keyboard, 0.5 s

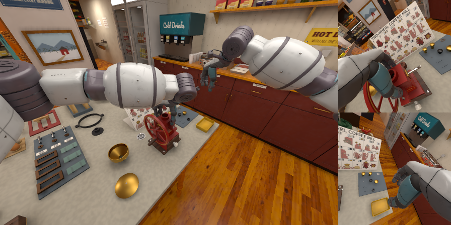R 219 268 606, 0 100 0, -14 0 99, 56, tips 21 20 153, 34 96 155, 9 96 154. L -20 401 475, -2 100 -2, 73 0 -68, 77, tips 22 -10 153, 34 -107 155, 9 -107 155. Base. Head -18 37. Camera 603, 0 61 80, 100 0 0

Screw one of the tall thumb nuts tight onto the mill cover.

L> r14 z6 thumb 0 -1 0 index 0 1 0 middle 0 1 -1
